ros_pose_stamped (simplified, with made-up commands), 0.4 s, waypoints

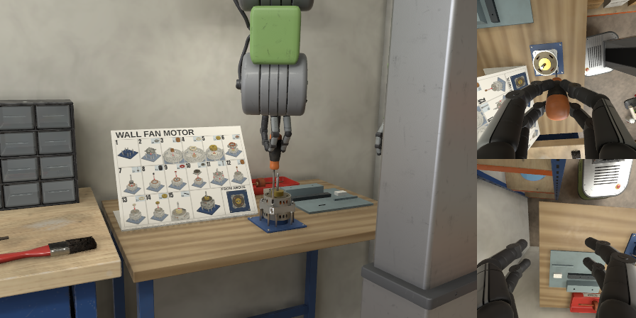R 379 -508 208, 0 1 -100, 5 100 1, 90, tips 18 -53 146, 18 53 147, -18 53 147, -18 -53 147. L 471 -105 237, 0 0 -100, -97 25 0, 7, tips 19 12 146, 18 -11 146, -18 -10 146, -18 12 146. Base. Camera -458 600 423, 83 -52 -19, -53 -85 1
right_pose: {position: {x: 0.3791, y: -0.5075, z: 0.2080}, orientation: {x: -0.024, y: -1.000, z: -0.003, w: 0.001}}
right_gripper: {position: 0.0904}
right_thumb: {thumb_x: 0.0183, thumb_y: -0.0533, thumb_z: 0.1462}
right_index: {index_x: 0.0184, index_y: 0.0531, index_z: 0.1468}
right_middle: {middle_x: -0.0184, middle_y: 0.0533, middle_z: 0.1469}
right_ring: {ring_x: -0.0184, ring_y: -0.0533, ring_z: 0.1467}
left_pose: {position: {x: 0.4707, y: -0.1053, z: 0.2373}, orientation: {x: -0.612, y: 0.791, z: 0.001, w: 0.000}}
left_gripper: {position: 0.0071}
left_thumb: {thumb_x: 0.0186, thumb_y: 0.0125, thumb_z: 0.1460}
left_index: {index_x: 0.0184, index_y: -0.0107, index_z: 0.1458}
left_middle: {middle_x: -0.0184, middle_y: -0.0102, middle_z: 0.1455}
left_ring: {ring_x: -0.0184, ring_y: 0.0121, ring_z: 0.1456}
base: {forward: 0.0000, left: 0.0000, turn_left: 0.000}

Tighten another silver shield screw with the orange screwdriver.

right_pose: {position: {x: 0.3800, y: -0.5078, z: 0.2079}, orientation: {x: -0.024, y: -1.000, z: -0.003, w: 0.001}}
right_gripper: {position: 0.0912}
right_thumb: {thumb_x: 0.0188, thumb_y: -0.0530, thumb_z: 0.1462}
right_index: {index_x: 0.0184, index_y: 0.0533, index_z: 0.1467}
right_middle: {middle_x: -0.0184, middle_y: 0.0542, middle_z: 0.1467}
right_ring: {ring_x: -0.0184, ring_y: -0.0535, ring_z: 0.1465}
left_pose: {position: {x: 0.4704, y: -0.1040, z: 0.2345}, orientation: {x: -0.335, y: 0.942, z: 0.001, w: 0.000}}
left_gripper: {position: 0.0000}
left_thumb: {thumb_x: 0.0175, thumb_y: 0.0026, thumb_z: 0.1419}
left_index: {index_x: 0.0214, index_y: 0.0072, index_z: 0.1378}
left_middle: {middle_x: -0.0154, middle_y: 0.0067, middle_z: 0.1379}
left_ring: {ring_x: -0.0154, ring_y: -0.0089, ring_z: 0.1356}
base: {forward: -0.0002, left: 0.0000, turn_left: 0.000}
